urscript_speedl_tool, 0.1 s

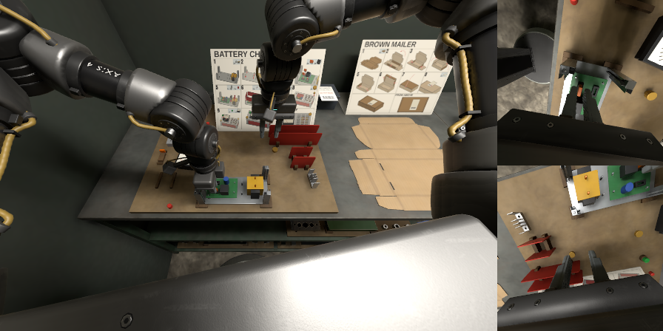R 64 377 386, 0 100 0, -100 0 -1, 33. L -110 472 249, 0 100 -1, 0 1 100, 13. Base. Head -11 55. Camera 544, 0 82 57, 100 0 0

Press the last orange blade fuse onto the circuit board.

speedl(in_tool([0.000, 0.000, 0.000, 0.00, 0.00, 0.00]), a=5) # right
rq_move(179) # right
speedl(in_tool([0.113, 0.092, -0.141, 0.00, 0.00, 0.00]), a=5) # left
rq_move(226) # left
set_base([0.000, 0.000, 0.00])
set_head([0.00, 0.00])
